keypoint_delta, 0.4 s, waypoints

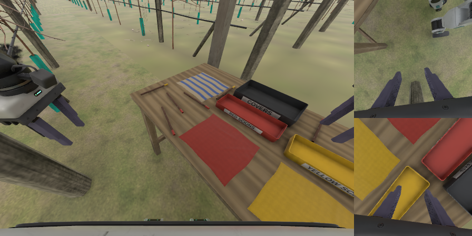R 501 310 221, 0 100 0, 26 0 97, 60. L -330 310 213, 0 100 0, 0 0 -100, 60. Base. Head 0 49. Camera 468, 0 75 66, 100 0 0

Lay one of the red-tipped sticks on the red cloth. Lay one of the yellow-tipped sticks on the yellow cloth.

R501500499500500501500500501 L501500501 B515498388 E500500
